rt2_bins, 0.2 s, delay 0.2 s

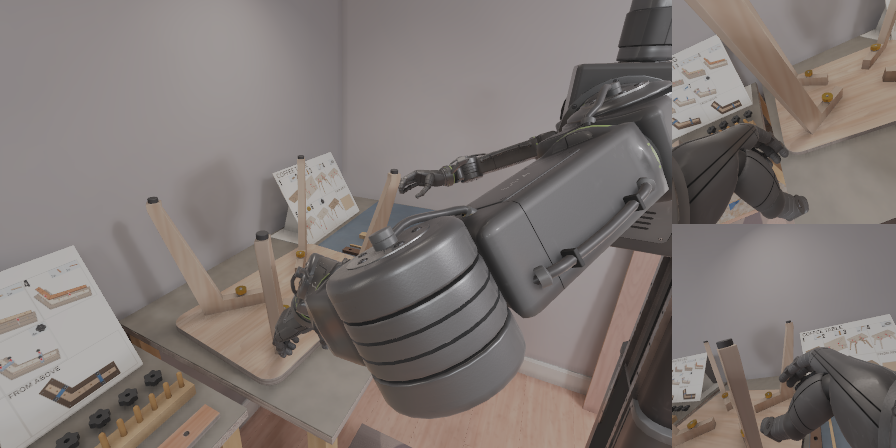R 478 -339 268, 27 83 -48, 96 -17 24, 46, tips 13 11 105, 17 68 105, 4 71 105, -10 71 102, -23 73 92. L 450 252 152, -13 -31 -94, -97 -15 18, 50, tips 13 -8 105, 17 -70 106, 3 -71 105, -11 -71 103, -23 -73 92. Base. Camera 142 670 605, 47 -79 -39, -86 -51 -1

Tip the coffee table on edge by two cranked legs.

0 134 147 91 160 131 104 99 128 128 128 128 128 128 128 128 128 128 128 128 128 128 128 140 127 123 93 108 147 96 128 128 128 128 128 128 128 128 128 128 128 128 128 128 128 128 128 128
